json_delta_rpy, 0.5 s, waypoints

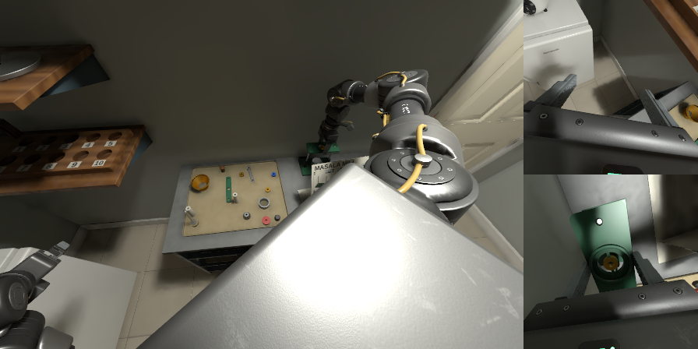R 394 -709 173, 0 0 -100, -81 59 0, 71. L 513 323 338, 69 21 -69, 29 -96 0, 110. Base. Head -41 54. Camera 107 -49 811, 45 -38 -81, -65 -76 0

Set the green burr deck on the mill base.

{"right": {"position": {"x": -1.4, "y": 1.0, "z": -38.3}, "rotation": {"roll": 0.0, "pitch": -0.2, "yaw": -0.1}, "grip": 0.55}, "left": {"position": {"x": -0.6, "y": 0.8, "z": -0.1}, "rotation": {"roll": -0.1, "pitch": 0.0, "yaw": 0.0}}}
